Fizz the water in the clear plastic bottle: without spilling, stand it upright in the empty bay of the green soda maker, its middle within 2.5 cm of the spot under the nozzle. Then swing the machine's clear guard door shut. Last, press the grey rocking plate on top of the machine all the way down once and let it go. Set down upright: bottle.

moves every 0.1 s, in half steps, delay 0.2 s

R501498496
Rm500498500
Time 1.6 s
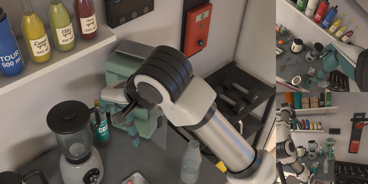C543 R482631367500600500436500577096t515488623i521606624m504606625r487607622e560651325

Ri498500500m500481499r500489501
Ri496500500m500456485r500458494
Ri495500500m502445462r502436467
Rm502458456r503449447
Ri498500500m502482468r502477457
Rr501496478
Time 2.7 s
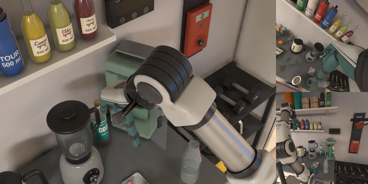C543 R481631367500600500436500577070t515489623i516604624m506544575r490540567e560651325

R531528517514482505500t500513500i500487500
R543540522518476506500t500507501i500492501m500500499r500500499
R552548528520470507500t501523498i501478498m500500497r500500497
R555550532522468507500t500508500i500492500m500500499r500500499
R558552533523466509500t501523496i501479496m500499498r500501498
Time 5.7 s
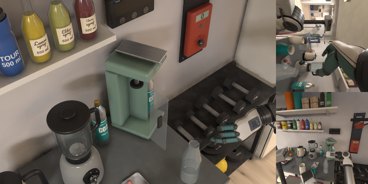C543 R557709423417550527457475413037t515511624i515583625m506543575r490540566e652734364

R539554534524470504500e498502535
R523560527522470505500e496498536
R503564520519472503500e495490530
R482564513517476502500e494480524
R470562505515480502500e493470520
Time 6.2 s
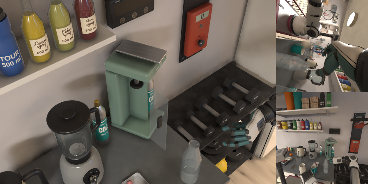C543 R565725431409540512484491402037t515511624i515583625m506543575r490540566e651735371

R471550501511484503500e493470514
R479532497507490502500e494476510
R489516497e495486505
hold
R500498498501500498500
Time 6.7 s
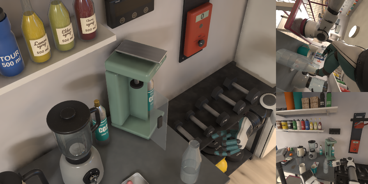C543 R559736432407537503496499400037t515511624i515583625m506543575r490540566e650729375

hold
hold
R493498496
R484500496
R470502495
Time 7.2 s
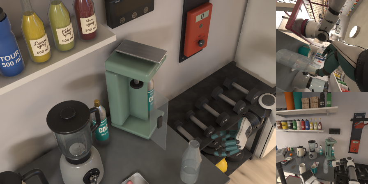C543 R559737432407538503496500400037t515511624i515583625m506543575r490540566e650728375

R454504497
R448504496
R452504497
R458502498
R460500497
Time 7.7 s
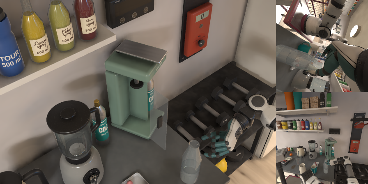C543 R548738432407538503496500400037t515511624i515583625m506543575r490540566e648728380

R468498497
R477498497
R487498497
hold
hold
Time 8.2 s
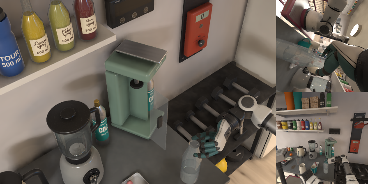C543 R541739432407538503496500400037t515511624i515583625m506543575r490540566e647727385

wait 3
R501494496e500494498
Re500494498
hold
R499496496
hold
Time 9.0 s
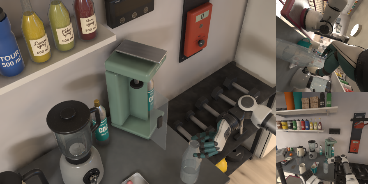C543 R541738431407538503496500400037t515511624i515583625m506543575r490540566e647726384

Rt501507500i500493500
R499498496t501513500i500487500
Rt500512500
Rt500502500i500496500
Rt500500499i500499500m500500499r500500499
Rt501506499i501494499m500500497r500500497
Rt501512498i501489498
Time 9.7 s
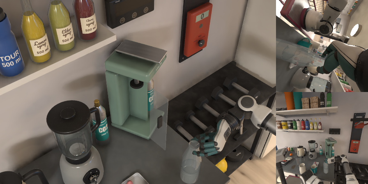C543 R541738431407538503496500400023t515520624i515573625m506543574r490540566e647726384

R500496498m500500497r500500497
R500492498t501514498i501487498m500500497r500500497
R500488498m500500497
R500484498t500515497i501487497m500500497r500500497
R499482506500500502500m500500497r500501497
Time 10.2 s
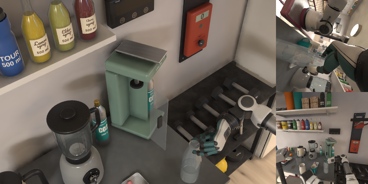C543 R541738432407538503496500400021t516521624i515571625m506543569r490540561e647726384

R499480515t499514497m500500497
R498478527501502504500m500500497r500501497
R497478538501504504500
R496482550501504504500m500501498r500501498
R495484557501504504500e485496541
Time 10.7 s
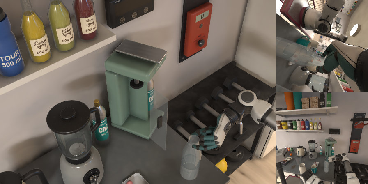C543 R541733437407536504495500400020t516522624i515571625m506543565r490541557e646725389

R496488567501506506500e482500546
R493490574501506506500
R491492574501506506500
R487492573501506506500t498514497m500501499r500501499
R480492571501508506500
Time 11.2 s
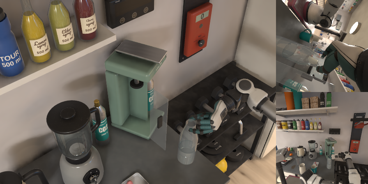C543 R539731456406532508491500400021t516522624i515570625m506544564r490542556e641726401

R475492568501508506500e474506552
R469494565501508506500e472504552
R464494564502508508500e470508553
R460496561502508508500e468510553
R458496556501508506500
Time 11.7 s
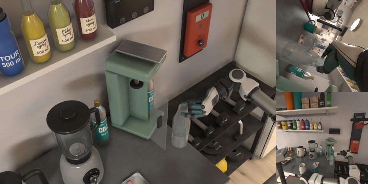C543 R532730474405526514485500401021t516522624i515571625m506545563r490543555e634728415

R458496547501506506500
R464496540501506506500
R473496531
R479496524501504504500
R485496516
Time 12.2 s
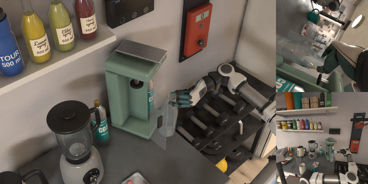C543 R523730487404522519481500402021t516522624i515571625m506545563r490543555e626731426

R492494508
R496494501t497514497i502486497
hold
hold
hold
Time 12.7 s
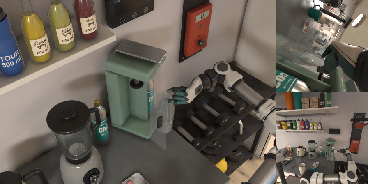C543 R520730490404521520480500402021t515522624i515571625m506545563r490543555e625731428

R497496497
R493496498
R485494498
R479494499
R471494499t500514497
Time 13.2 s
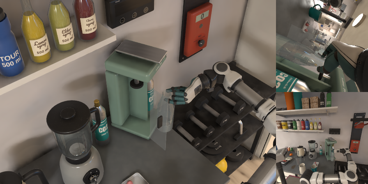C543 R519730490404521520480500402021t514522624i516571625m506545563r490543555e624731429

R463496499e483494516
R455496501e480492519
R453496501
R449494502
R449494500
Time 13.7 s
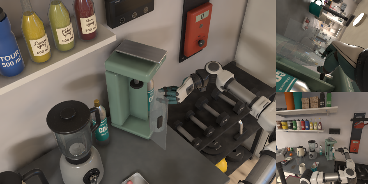C543 R509731491404521520480500402021t515522624i516571625m506545563r490543555e619730433

R449494500
R453496501
R457496500
R463498499
R467500498
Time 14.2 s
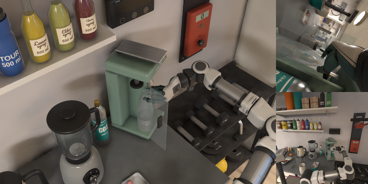C543 R497731492404521520480500402021t515522624i516571625m506545563r490543555e613729439

R475502498
R481502498
R489500499
R493500498
R497500497
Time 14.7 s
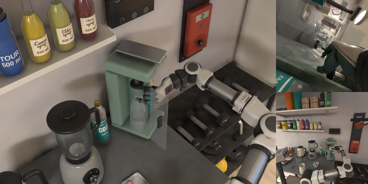C543 R491732493404521520480500402021t515522624i516571625m506545563r490543555e610730442

R499500496
hold
hold
hold
R501500498t500507499i501493499
